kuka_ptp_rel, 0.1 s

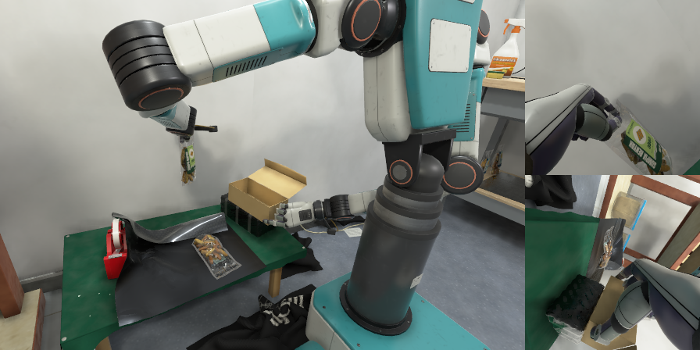R joints -8 -2 -28 81 -69 22 -31, 348 121 97, 92 21 -34, -22 97 0, 58, tips 15 -6 122, 15 101 119, 7 33 70, -8 28 65, -16 31 56. L joints 26 76 -41 108 -31 -15 102, 584 353 324, 50 -11 -86, -84 20 -51, 0, tips 22 -50 119, 24 -64 123, 5 -43 121, -8 -28 65, -17 -31 57. Torso joints 137. Camera -305 607 622, 76 -49 -42, -51 -86 6

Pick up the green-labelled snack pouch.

R: PTP_REL {A1 0.00, A2 -0.06, A3 0.07, A4 -0.14, A5 0.05, A6 0.09, A7 -0.11}
R: GRIP(43.1)
L: PTP_REL {A1 0.39, A2 -1.49, A3 -1.52, A4 4.36, A5 2.28, A6 -7.33, A7 -3.28}
L: GRIP(0.1)
L: SET_ring({ring_x 0.0, ring_y -1.0, ring_z -0.6})
